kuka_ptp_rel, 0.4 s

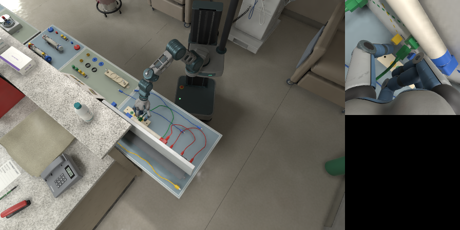R joints 19 25 28 96 -13 28 78, 643 -376 951, 46 -18 -87, -39 -92 -2, 46, tips 0 -39 158, -17 0 125, 0 26 157, 23 0 95. Torso joints 579. Base. Camera 1176 -28 2247, -40 -9 -91, -15 99 -3

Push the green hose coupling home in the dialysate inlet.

PTP_REL {A1 -2.15, A2 1.19, A3 -2.30, A4 3.92, A5 1.62, A6 -2.54, A7 4.54}
GRIP(46.1)
